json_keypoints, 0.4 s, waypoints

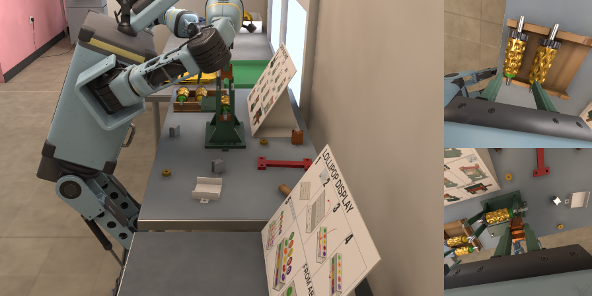R 424 -110 300, 0 -2 -100, -20 -98 2, 25. L 339 290 129, -19 3 -98, 97 -17 -19, 62. Base. Camera 141 -1623 762, 15 88 -45, 98 -17 0
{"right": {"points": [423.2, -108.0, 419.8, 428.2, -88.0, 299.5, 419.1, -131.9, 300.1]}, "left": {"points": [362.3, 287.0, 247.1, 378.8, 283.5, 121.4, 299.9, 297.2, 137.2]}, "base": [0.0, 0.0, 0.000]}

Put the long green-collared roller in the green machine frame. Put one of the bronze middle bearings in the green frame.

{"right": {"points": [423.2, -102.8, 414.2, 426.9, -86.9, 293.9, 420.6, -122.5, 294.5]}, "left": {"points": [336.0, 323.4, 218.8, 355.5, 320.2, 93.6, 276.3, 333.9, 107.5]}}
